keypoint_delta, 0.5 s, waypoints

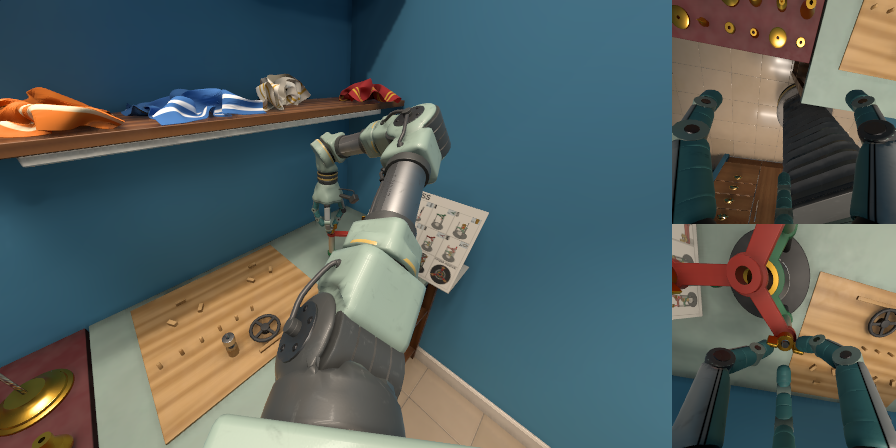R -23 407 642, 0 100 0, -88 0 -47, 31, tips 0 -22 147, 24 10 147, -20 11 147. L -422 310 -20, 0 100 0, 10 0 99, 142, tips 0 82 147, 71 -41 147, -71 -41 147. Base. Head -84 32. Camera 635, 0 53 85, 100 0 0

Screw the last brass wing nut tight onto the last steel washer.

R500500499495499500506499500t500499500i484504496m500500500 L500500500 B500500500
